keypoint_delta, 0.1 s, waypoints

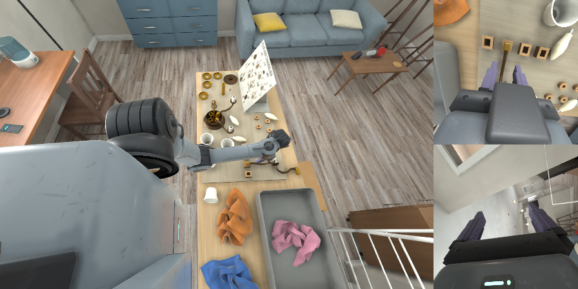R 453 242 -419, 98 -18 3, 16 95 26, 94. L 224 815 330, -23 97 -1, -5 0 100, 36. Base. Head 85 63. Camera 1757, 0 89 45, 100 0 0

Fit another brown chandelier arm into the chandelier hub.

R500500500 L500531500 B500500500 E500500
